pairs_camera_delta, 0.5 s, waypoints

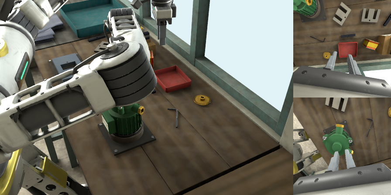R -53 -17 857, 3 80 60, 95 -20 23, 20. L 50 -200 1026, 3 80 60, -12 -60 79, 34. Base. Camera 679, -3 -80 -60

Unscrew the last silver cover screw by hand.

R: position x=+8 y=-8 z=+10 rotation rx=+1.7 ry=+51.4 rz=+38.6 | L: position x=+0 y=+0 z=+0 rotation rx=+0.0 ry=+0.1 rz=-0.1
